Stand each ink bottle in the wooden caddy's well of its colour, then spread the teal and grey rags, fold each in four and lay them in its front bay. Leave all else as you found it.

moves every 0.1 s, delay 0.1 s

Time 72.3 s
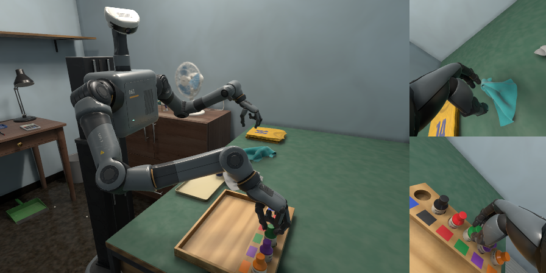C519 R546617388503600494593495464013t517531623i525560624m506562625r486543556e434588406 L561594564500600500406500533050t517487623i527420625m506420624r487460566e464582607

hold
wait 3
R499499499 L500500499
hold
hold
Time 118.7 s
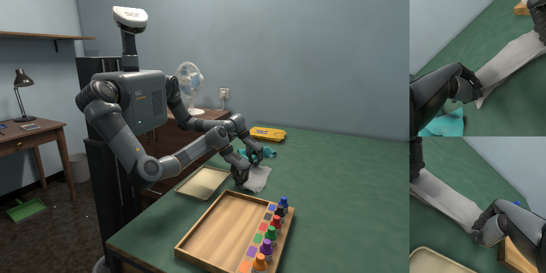C519 R536631475500600501588500453000t516533623i524547624m506545624r486543556e451593421 L559631519500600500412500547000t519454623i525437623m506447625r486458556e470596588

L500500500
R499499500m500494496 Lt500485493
R499498500t502509498i500500499m500503499r500499502 L499499501t499495497i500499500m500502498r500500503
R498498500t501495500i501516502m500518501r500499505 L498498501t498514501i501492501m500488500r500501505
R497498501t500485501i502527501m500525501r500497507 L497498501t498527501i501488502m500481500r500504507
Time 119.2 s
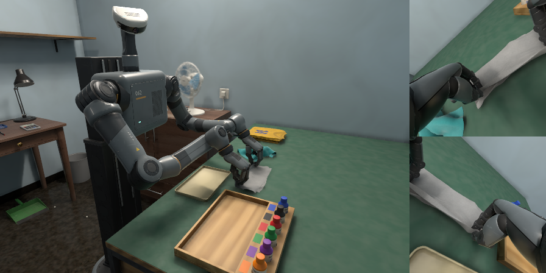C519 R536630475500600501588500453000t517534622i524551624m506551623r487542559e451593421 L559630519500600500412500547000t519455622i525434623m506445624r487458559e470596588

R496499502t500482501i502524500r500498507 L496499502t497530501i501489501m500478500r500502507
R496499502t500488501i501515499m500516500r500499505 L496499502t499519500m500486500r500500506
R496499502r500500503 L496499502t500507500i500498500
R496500502m500505500 L496499502
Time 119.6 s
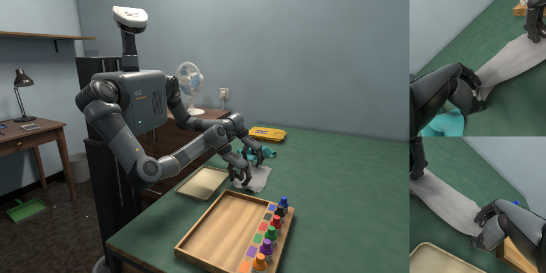C519 R534630476500600501588500453041t517518624i526575624m506575624r487540566e450593421 L557630520500600500412500547042t517483623i526424625m506424624r487460566e469596589

R496498503 L496498502
R496489503 L496489502
R496479502 L496480502
R497475501 L496476502
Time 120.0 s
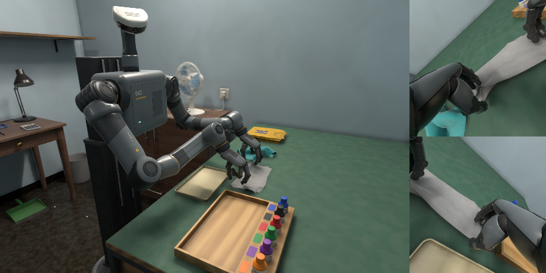C519 R532625477500600501588500453042t517517624i526576624m506576624r487540566e450593422 L556625521500600500412500547043t517483624i526424625m506424624r487459567e468595591

R500477501499499500500 L496477501500501500500
R507482499499491500500 L498482499500509500500
R515488497500483500500 L500488496500517500500
R521494494500477501500e505485480 L502494494500523500500
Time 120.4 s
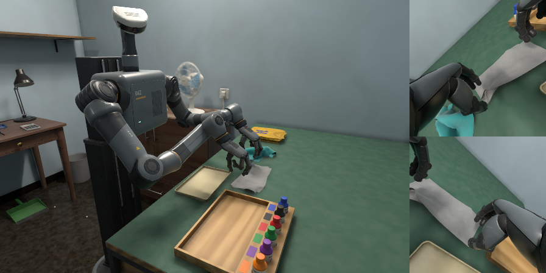C519 R535618477500600500594500465042t517517624i526576624m506576624r487540566e453590419 L555617521500600500418500558043t517483624i526424625m506424624r487459567e471592594

R525498492500474501500e506483479 L502498493500526500500
R527500492501473500500e506483481 L502500493500527500500
R527500493501473500500 L501500492500527500500
R527499495500472500500 L500500490500527501500
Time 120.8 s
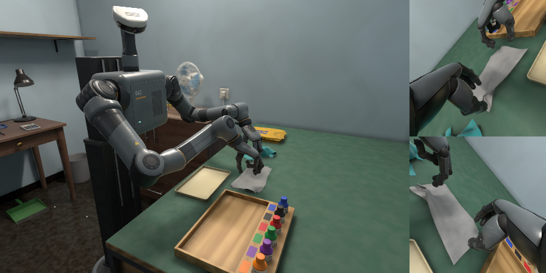C519 R546617474499600500600501504042t517517624i526576624m506576624r487540566e456583411 L555617517500600501448500585043t517483624i526424625m506424624r487459567e479585596

R526500498500472500500 L498501489499527501500
R526501502501473500500 L496501487499527500500
R525501505501474500500 L494502485500527500500
R524502509501474500500 L492502483500528500500
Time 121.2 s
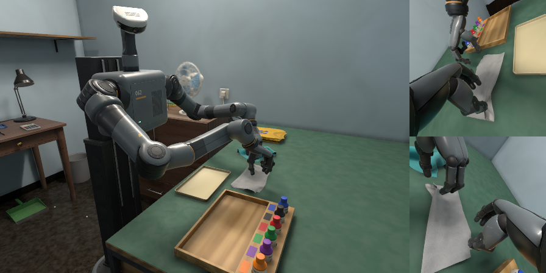C519 R557618474499600499590501544042t517517624i526576624m506576624r487540566e463574411 L554617511500600500486500599043t517483624i526424625m506424624r487459567e488582594

R523503511501473500500 L491502481500528500500
R523503513501473500500 L490503480500527500500
R522502514500474500500 L490503481500526500500
R517502512500479499500 L491502484500521500500
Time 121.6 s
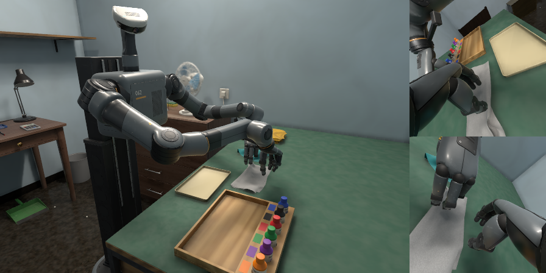C519 R567619480499600500566501576042t517517624i526576624m506576624r487540566e474565421 L549619503500600500528500596043t517483624i526424625m506424624r487459567e497581587

R512501509501485499500 L494501489500515500500
R506500504 L496500494
R501499501500498500500 L498500498500502501500
hold
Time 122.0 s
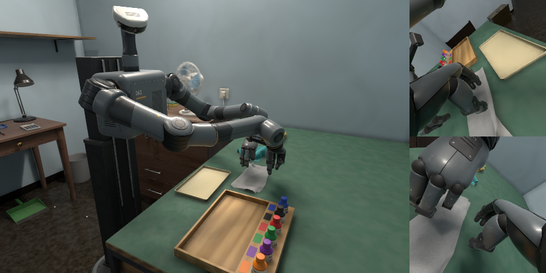C519 R571619482500600500555500584042t517517624i526576624m506576624r487540566e477562429 L548619500500600500541500591043t517483624i526424625m506424624r487459567e500581583

hold
hold
R497504503500497500500 L499503499500501500500
R494507507500493500500 L498507498500503500500
R490512511500489500500 L496512497500506500500
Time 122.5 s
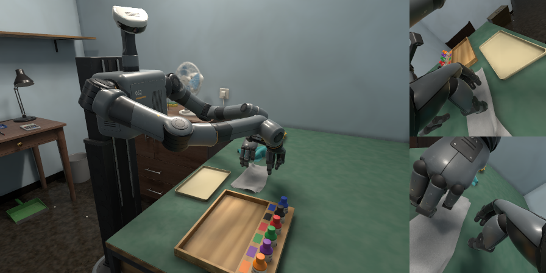C519 R570620483500600500552500586042t517517624i526576624m506576624r487540566e477563430 L547620500500600500542500591043t517483624i526424625m506424624r487459567e500581583

R488516514500486500500 L495516497500508499500
R487518515500485500500 L495517496500508500500
R489518513500486500500 L495517497500507500500
R493517508500492500500 L496516498
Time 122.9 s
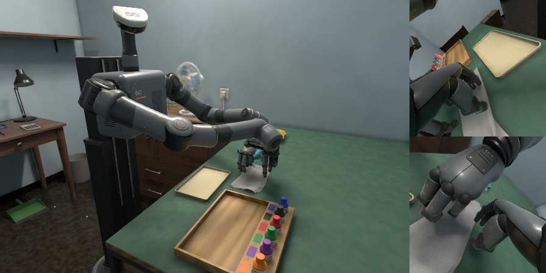C519 R565627489500600500533500594042t517517624i526576624m506576624r487540566e478564436 L545627498500600500552500586043t517483624i526424625m506424624r487459567e501583580

R497514504 L499515499500502500500
R499511501 L500512500
R500508499e502496503 L500508500
Re503496500 L499504500
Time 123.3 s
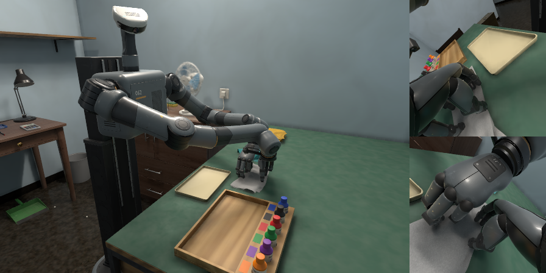C519 R564633491500600501529499596042t517517624i526576624m506576624r487540566e478564439 L545632498500600500554500584042t517483624i526424625m506424624r487459567e500584579

R500504499
R500504499500500501500
Rm500500501 Lt500499500
Lm500500501
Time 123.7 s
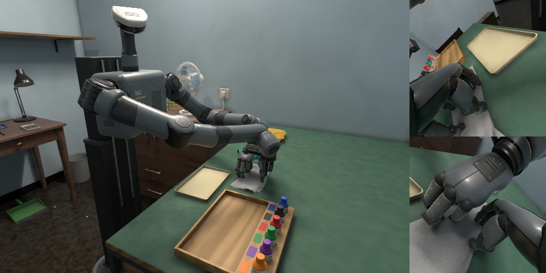C519 R564633490500600500529500596042t517517624i526576624m506576624r487540566e478563439 L545632498501600501554499584043t517483624i526424625m506424624r487459567e500584579

Rt500504500i500498500m500498501 Lt500495500i500503500m500502501
R500504499t500505500i500496500m500495500 Lt500494500i500505500m500504500
Li500505500m500505500
Rt500505500i500496500m500495500 Lt500495500i500505500m500505500
Rt500505500i500496500m500495500 Lt500495500i500505500m500505500
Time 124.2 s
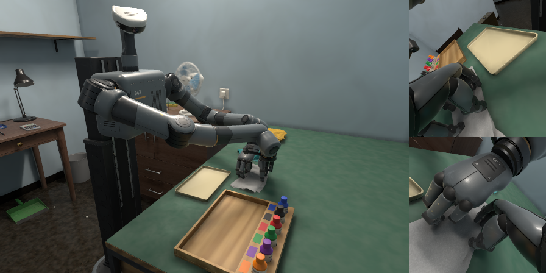C519 R563633490500600500529500596037t517519624i526572624m506573624r487540566e478563439 L545632498500600500554500584036t516480624i526429625m506427624r487459567e500584579

Rt500505500i500496500m500495500 Lt500494500i500505500m500505500
Rt500506500i500496500m500495500 Lt501494500i499505500m500505500
Ri500496500m500495500 Lt501498499i499505500m500505500
Rt500502499i500496500m500495500 Li499506500m500505500
